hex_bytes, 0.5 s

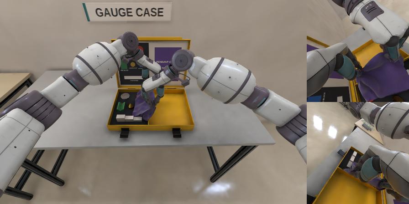R -9 459 461, -6 100 0, -100 -6 0, 0, tips 21 42 153, 30 62 155, 9 62 154. L -7 451 594, -1 100 -1, -100 -1 0, 0, tips 21 -43 153, 30 -60 154, 4 -57 152. Base. Head 0 45. Camera 592, 0 70 71, 100 0 0

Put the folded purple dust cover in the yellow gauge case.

80442B9406F780C7E9FFF8008008008008008008008008007F343E9756EF8177E4FFF800800800800800800800800800800800800800800
